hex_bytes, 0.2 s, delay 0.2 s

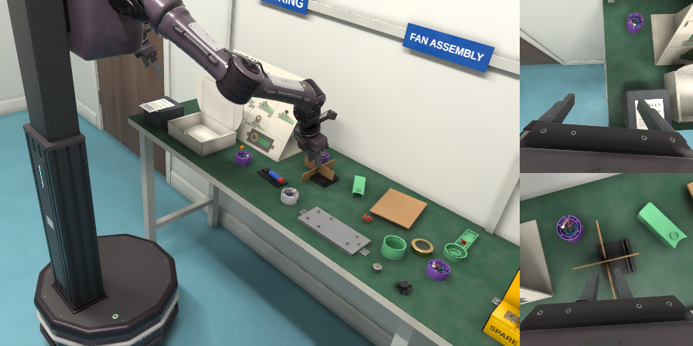R 252 759 1305, 28 94 20, 57 0 -82, 26. L -362 659 1750, 30 93 22, 59 0 -81, 110. Base. Camera 829, 5 53 84, 100 -9 0

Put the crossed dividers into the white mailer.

7A88058DF827800790C33800800800800800800000800800800
